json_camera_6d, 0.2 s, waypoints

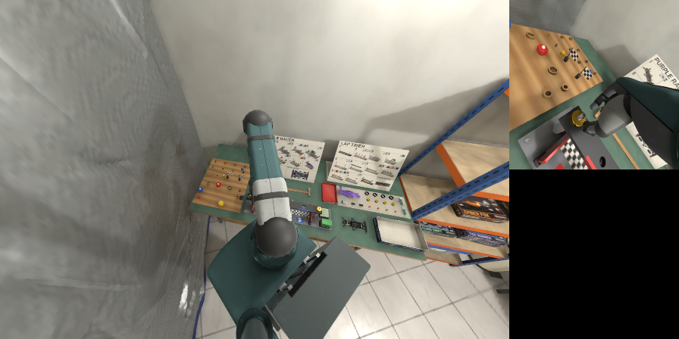R -13 139 1049, 0 59 81, -13 -80 59, 17, tips 14 24 124, 15 69 126, 6 43 74. Base. Camera 1053, 0 -59 -81
{"arm": {"position": [-0.013, 0.139, 1.049], "rotation": [-0.991, 0.106, -0.079, -0.133, -0.798, 0.587], "gripper": 0.017, "thumb": [0.014, 0.024, 0.124], "index": [0.015, 0.069, 0.126], "middle": [0.006, 0.043, 0.074]}, "base": [0.000, 0.000, 0.000]}

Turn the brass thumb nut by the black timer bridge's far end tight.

{"arm": {"position": [-0.043, 0.144, 1.044], "rotation": [-0.989, 0.122, -0.083, -0.147, -0.799, 0.583], "gripper": 0.016, "thumb": [0.015, 0.024, 0.124], "index": [0.015, 0.068, 0.125], "middle": [0.006, 0.043, 0.074]}, "base": [0.000, 0.000, 0.000]}
